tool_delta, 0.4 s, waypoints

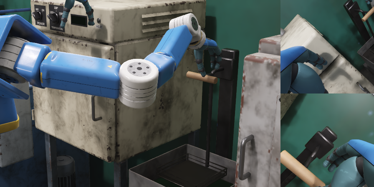R 233 350 1440, 20 96 20, 68 -28 67, 45, tips 15 17 124, 21 77 126, 4 77 125. L -218 210 1527, 0 100 0, -77 0 -64, 96, tips 15 12 123, 21 -106 124, 4 -106 125. Camera 1632, 0 29 96, 100 0 0

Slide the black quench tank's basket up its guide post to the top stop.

R500471425500500500514t500492500i500507500m500507500 L500500500
